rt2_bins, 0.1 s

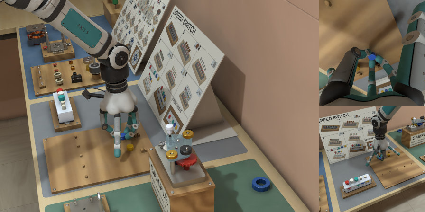R 635 213 824, 0 0 -100, 100 -8 0, 17, tips 0 -15 147, 111 -36 131, 10 14 147, -10 13 147, -111 -36 131. Camera 335 -1027 1642, 28 82 -50, 93 -35 -6

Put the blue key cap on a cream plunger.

0 128 128 129 128 128 128 254 128 129 127 126 129 130 128 128 128 128 128 128 131 128 130
